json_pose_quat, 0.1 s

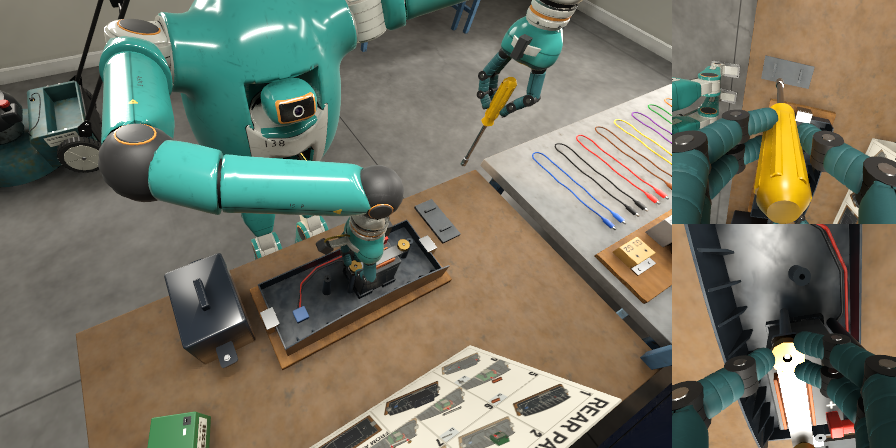R 482 -16 155, -2 0 -100, -99 11 2, 13, tips 0 -15 144, 12 15 145, -12 15 146. L 391 317 365, 0 0 -100, 99 16 0, 13, tips 0 16 145, 12 -12 145, -12 -16 146. Base. Camera 706 -221 742, -47 30 -83, 47 88 6
{"right": {"position": [0.482, -0.016, 0.155], "rotation": [0.007, 0.668, -0.745, -0.007], "gripper": 0.013, "thumb": [0.000, -0.015, 0.144], "index": [0.012, 0.015, 0.145], "middle": [-0.012, 0.015, 0.146]}, "left": {"position": [0.391, 0.317, 0.365], "rotation": [0.000, 0.646, 0.763, -0.001], "gripper": 0.013, "thumb": [0.000, 0.016, 0.145], "index": [0.012, -0.012, 0.145], "middle": [-0.012, -0.016, 0.146]}, "base": [0.000, 0.000, 0.000]}

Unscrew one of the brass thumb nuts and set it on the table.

{"right": {"position": [0.481, -0.014, 0.157], "rotation": [0.012, 0.815, -0.579, -0.004], "gripper": 0.000, "thumb": [0.000, -0.016, 0.144], "index": [0.012, 0.016, 0.145], "middle": [-0.012, 0.016, 0.146]}, "left": {"position": [0.390, 0.318, 0.365], "gripper": 0.000, "thumb": [0.000, -0.003, 0.137], "index": [0.012, 0.000, 0.140], "middle": [-0.012, 0.003, 0.138]}}
